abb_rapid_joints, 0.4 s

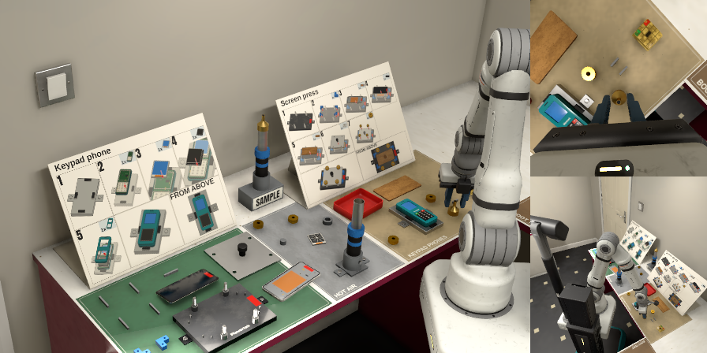R joints 91 10 144 1 14 -1, 52 -351 37, 0 -22 -98, -100 2 0, 30. Torso joints 434. Base. Camera 535 1407 1223, 1 -84 -54, -100 -3 3
MoveAbsJ [91.5,10.0,144.0,0.6,13.6,-0.7], vmax, fine, tool0;
g_MoveTo 29.8;
Set_torso [433.6];
Set_base [0.0,0.0,0.0];

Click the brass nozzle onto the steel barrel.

g_MoveTo 0.0;
